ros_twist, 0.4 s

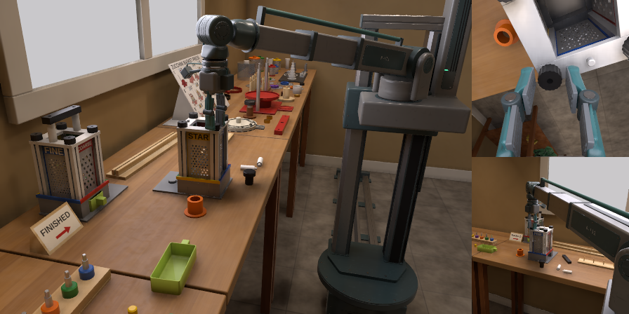R 636 -524 217, 1 0 -100, -95 31 0, 33. Base. Camera 1564 -239 508, -90 -22 -37, -24 97 2

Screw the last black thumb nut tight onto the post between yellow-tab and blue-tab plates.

twist: {linear: {x: 0.000, y: 0.000, z: 0.000}, angular: {x: -0.01, y: -0.03, z: 2.24}}
gripper: {position: 0.033}
cmd_vel: {linear: {x: 0.000, y: 0.000}, angular: {z: 0.000}}
